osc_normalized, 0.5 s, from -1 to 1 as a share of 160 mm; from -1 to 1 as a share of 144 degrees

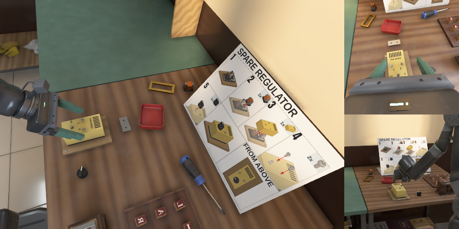R 299 -370 842, -5 -70 -72, -100 4 4, 84. Camera -70 -470 1363, 52 -27 -81, -30 -95 12

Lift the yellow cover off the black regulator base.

[0.079, -0.034, -0.351, 0.002, -0.009, 0.030, -0.52]
